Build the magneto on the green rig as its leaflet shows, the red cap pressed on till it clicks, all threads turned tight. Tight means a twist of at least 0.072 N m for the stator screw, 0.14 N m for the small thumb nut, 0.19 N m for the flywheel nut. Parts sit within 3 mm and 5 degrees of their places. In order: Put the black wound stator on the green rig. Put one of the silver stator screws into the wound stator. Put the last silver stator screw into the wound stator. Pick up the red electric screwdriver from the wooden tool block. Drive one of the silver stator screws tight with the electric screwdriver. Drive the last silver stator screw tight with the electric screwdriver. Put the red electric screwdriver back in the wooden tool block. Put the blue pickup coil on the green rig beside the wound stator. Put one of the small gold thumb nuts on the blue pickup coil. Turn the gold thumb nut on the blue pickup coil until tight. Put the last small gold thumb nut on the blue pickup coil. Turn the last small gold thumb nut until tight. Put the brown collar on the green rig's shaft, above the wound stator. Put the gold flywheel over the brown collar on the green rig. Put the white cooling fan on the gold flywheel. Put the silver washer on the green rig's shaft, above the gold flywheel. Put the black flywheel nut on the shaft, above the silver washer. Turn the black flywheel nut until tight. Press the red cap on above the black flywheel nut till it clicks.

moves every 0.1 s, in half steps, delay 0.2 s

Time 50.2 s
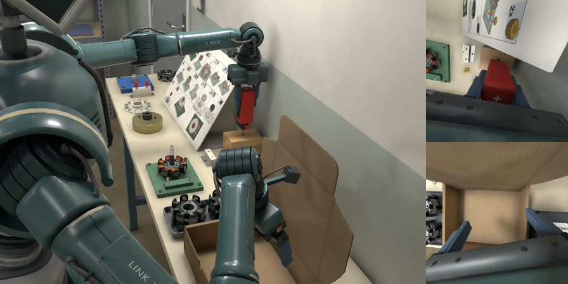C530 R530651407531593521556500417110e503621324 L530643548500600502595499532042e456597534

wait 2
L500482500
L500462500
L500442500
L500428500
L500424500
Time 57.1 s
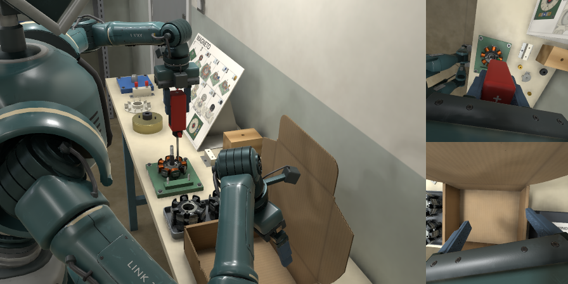C530 R529651407531593521556500417110e503621324 L480635518501600501594499534042e414593550

hold
hold
hold
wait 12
L505496496
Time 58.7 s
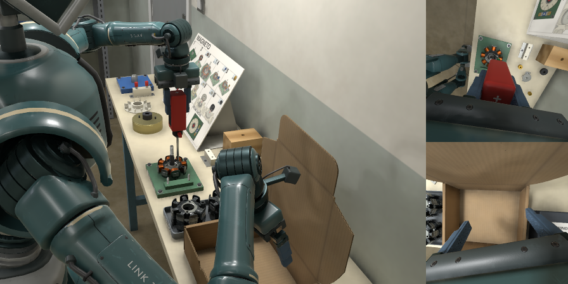C530 R530651407531593521556500417110e503621324 L480635518501600502594499533042e414593550

L508478488
L506472469
L501472452
L476492460
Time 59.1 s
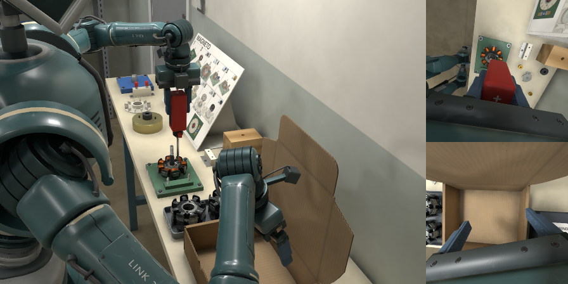C530 R530651407531593521556500417110e503621324 L481634517499600502594500533042e416594550

L458500479
L457504501
L467504514
L484504514
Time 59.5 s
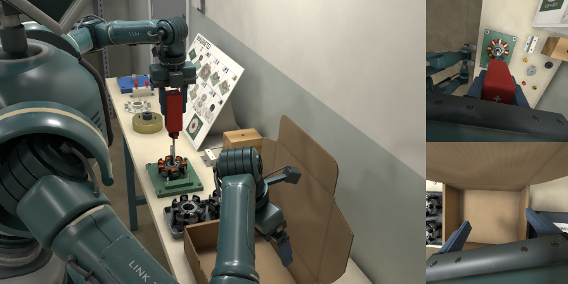C530 R530651407531593521556500417110e503621324 L477631509501600501595499532042e416593550

L496500506
hold
L500498500
L500500500
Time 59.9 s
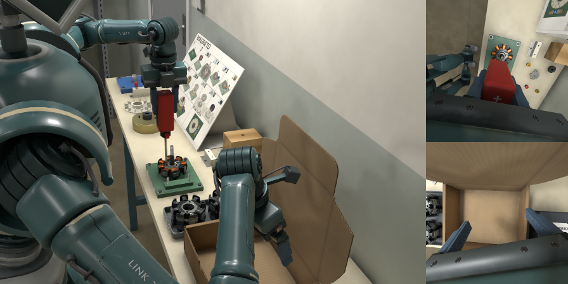C530 R530651407531593521556500417110e503621324 L472632512501600501595499532042e410592550

L500504500
L500510500
L500512500
L500512500
